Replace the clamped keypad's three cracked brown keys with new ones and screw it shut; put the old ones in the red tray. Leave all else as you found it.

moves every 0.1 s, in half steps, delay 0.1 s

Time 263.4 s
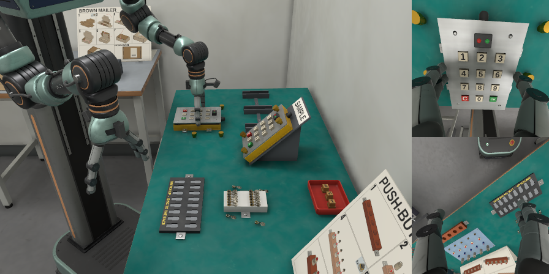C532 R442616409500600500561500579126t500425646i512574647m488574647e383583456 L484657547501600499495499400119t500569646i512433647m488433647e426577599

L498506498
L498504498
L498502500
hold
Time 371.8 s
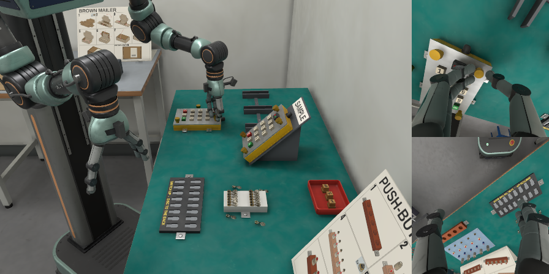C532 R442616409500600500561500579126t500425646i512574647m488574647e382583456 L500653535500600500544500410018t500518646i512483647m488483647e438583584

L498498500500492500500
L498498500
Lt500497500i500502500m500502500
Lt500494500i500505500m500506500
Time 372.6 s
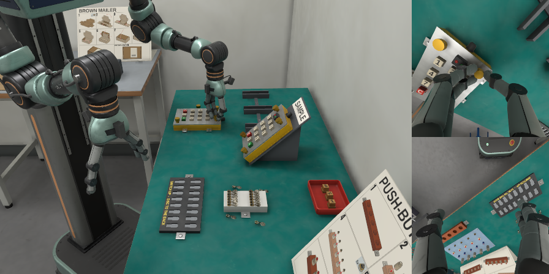C532 R442616409500600500561500579126t500425646i512574647m488574647e382583456 L500653535500600500556500417010t500514647i512487647m488487647e438583584

L498498500500512500500t500493496i500504498m500506497
L498500500500542500500t500491496
L496498499500584500500t500492497
L494498499502610500500
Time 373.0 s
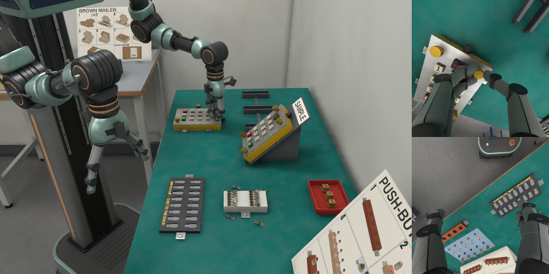C532 R442616409500600500561500579126t500425646i512574647m488574647e382583456 L500654535500600500534500406008t500513646i512488646m488488646e438583584

L494498501500616498500t500492497i500504498
L496498501500618500500t500491497i500505498m500506498
L496498501500616500500i500506498m500507498
L496498501500616500500t500491496
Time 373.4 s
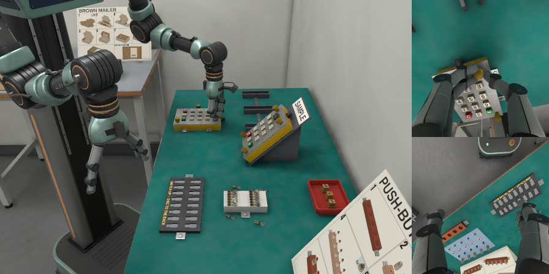C532 R442616409500600500561500579126t500425646i512574647m488574647e382583456 L499654535500600500450500413008t500513646i512488646m488488647e437583584

L497498503500616500500
L497498503500616500500
L498498502500618500500
L498498502500616500500
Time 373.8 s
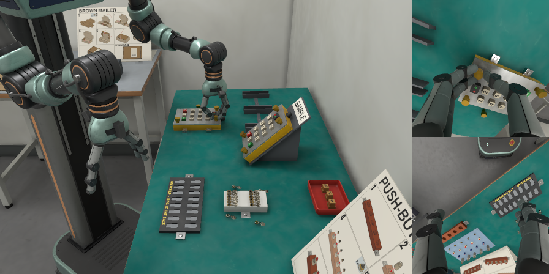C532 R442616409500600500561500579126t500425646i512574647m488574647e382583456 L499654536500600500402500481008t500512645i512488646m488488647e437583584

L498498502500618500500
L498498502500618500500
L500498502500616500500
L500498500500616500500
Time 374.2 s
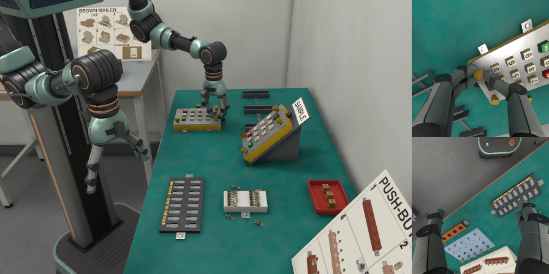C532 R442616409500600500561500579126t500425646i512574647m488574647e382583456 L499654536500600500422500563008t500513645i512488646m488488647e437582585

L500496500500618500500
L500496500500616500500
L500498500500616500500
L500498498500618500500
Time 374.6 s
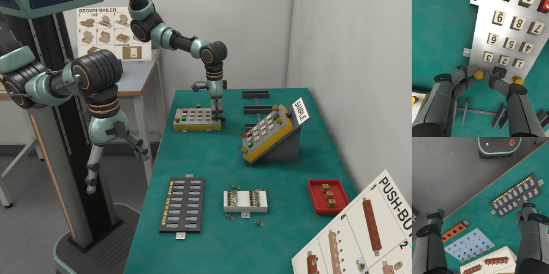C532 R442616409500600500561500579126t500425646i512574647m488574647e382583456 L499654537500600500499500600008t500513646i512488646m488488647e438582585

L500498498500618500500
L498498498500618500500
L498496498500618500500
L498496498502616500500
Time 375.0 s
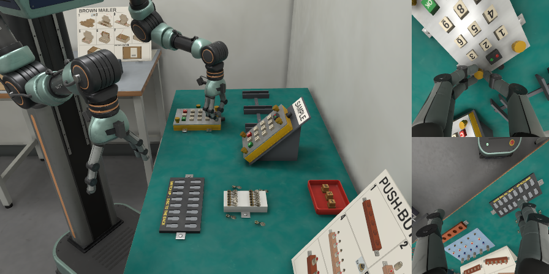C532 R442616409500600500561500579126t500425646i512574647m488574647e382583456 L500654536500600500576500565008t500513646i512488646m488488647e438582585

L498498498502618500500
L497498497500620500500
L497496497500616500500
L496496499500580500500
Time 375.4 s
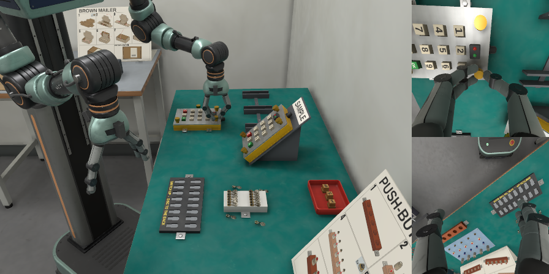C532 R442616409500600500561500579126t500425646i512574647m488574647e382583456 L500654536500600500598500482008t500513646i512488646m488488647e438583584

L496498501500534500500
hold
L496496501
L496496501500500498500t500492497i500505498m500506498
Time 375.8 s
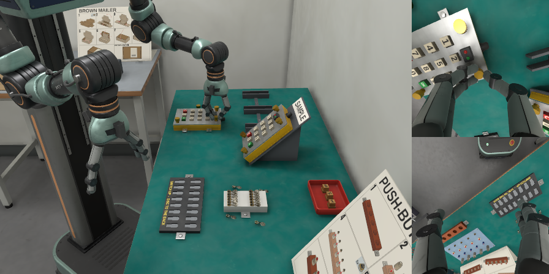C532 R442616409500600500561500579126t500425646i512574647m488574647e382583456 L500654536500600500591500458008t500513646i512488646m488488647e438583584

Lt500496499i500502499m500503499
L498496500500498500500t500501500i500499500m500499500
L498496500500466500500t500502500i500498500m500498500
L498496502500420500500t500503500i500497500m500497500
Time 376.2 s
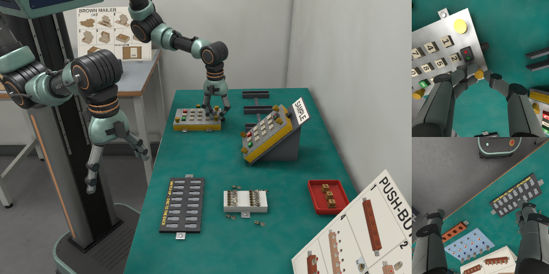C532 R442616409500600500561500579126t500425646i512574647m488574647e382583456 L500653536500600500592500461010t500515646i512487646m488487647e438583584

L498494502500396500500t500503500i500496500m500496500
L497494503500390500500i500496500
L497496503500388500500i500498500m500497500
L496496501500388500500t500501499i500499500
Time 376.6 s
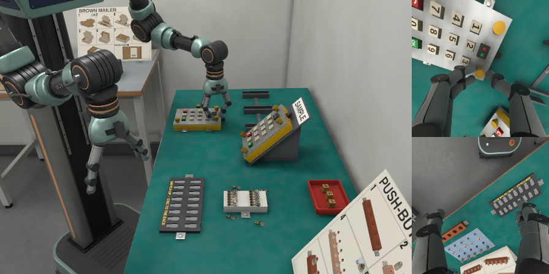C532 R442616409500600500561500579126t500425646i512574647m488574647e382583456 L500653536500600500593500536017t500518646i512483646m488483647e438582585

L496498501500386500500
L496498501500388500500
L496498501500390500500
L496498501500388498500
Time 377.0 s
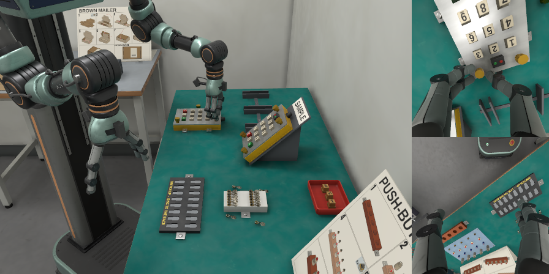C532 R442616409500600500561500579126t500425646i512574647m488574647e382583456 L499653536500600500526500597019t500518645i512483646m488482647e438582585

L496498501500386498500
L496498499500386500500
L496498499498388500500
L498498498500388500500
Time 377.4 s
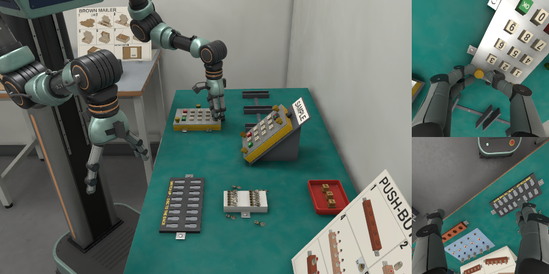C532 R442616409500600500561500579126t500425646i512574647m488574647e382583456 L499653536500600500454500589019t500518645i512483646m488482647e437582585

L498498498500388500500
L498498498500388500500
L496498499500388500500
L498498498500388498500
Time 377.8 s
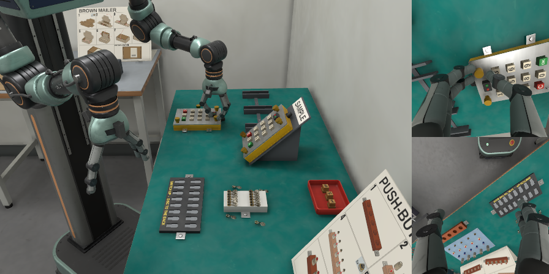C532 R442616409500600500561500579126t500425646i512574647m488574647e382583456 L499653536500600500401500514019t500518645i512483646m488482647e437582585

L500498498500390498500
L500498498500386500500
L500498498500386500500
L500498500500388500500
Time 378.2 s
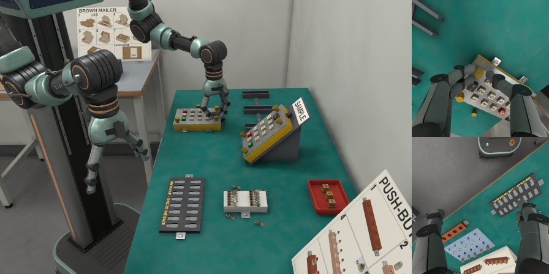C532 R442616409500600500561500579126t500425646i512574647m488574647e382583456 L499653535500600500417500444019t500518645i512483646m488482647e437583585

L500498500500390500500
L500498500500386498500
L500500500500388498500
L500502500500388500500
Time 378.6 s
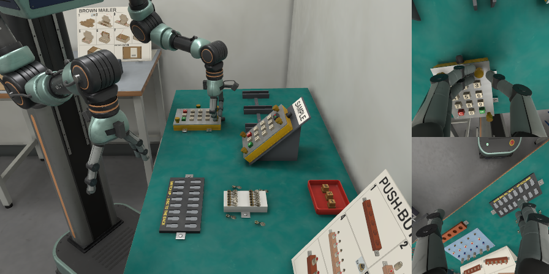C532 R442616409500600500561500579126t500425646i512574647m488574647e382583456 L499653535500600500486500401019t500518645i512483646m488482647e438583584

L500502500500388500500
L500500502500408500500
L498498502500452498500
L498498500500486498500
